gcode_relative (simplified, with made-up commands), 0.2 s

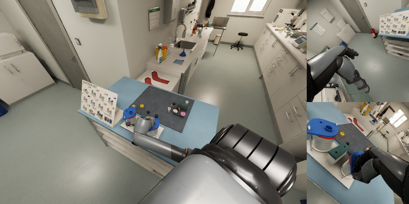R 457 -272 168, 0 1 -100, 54 -84 -1, 19, tips 16 28 124, 25 65 125, 6 62 124, -13 40 58. L 370 482 601, 0 0 -100, -100 0 0, 96, tips 17 13 122, 29 -106 123, 6 -107 125, -18 -107 121. Base. Head -38 45. Camera 113 -50 826, 56 -44 -71, -62 -79 0

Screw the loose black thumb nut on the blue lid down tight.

T1 G91 G1 X0.1 Y-0.1 Z1.0 A0.0 B-0.2 C-18.9 S3.5
